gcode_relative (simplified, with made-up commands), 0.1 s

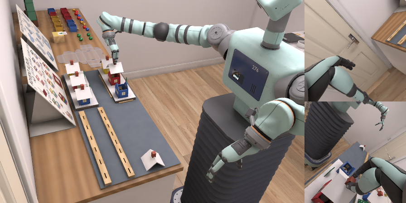R 430 -543 165, 1 4 -100, 1 100 4, 4, tips 13 27 104, 14 48 106, 5 38 53. L 405 315 285, 0 0 -100, -100 0 0, 81, tips 13 10 103, 18 -89 104, 3 -90 105. Base. Camera 813 634 849, -37 -70 -60, -91 41 8

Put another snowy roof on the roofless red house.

T1 G91 G1 X0.0 Y-3.8 Z-9.0 A0.0 B0.0 C0.2 S0.0
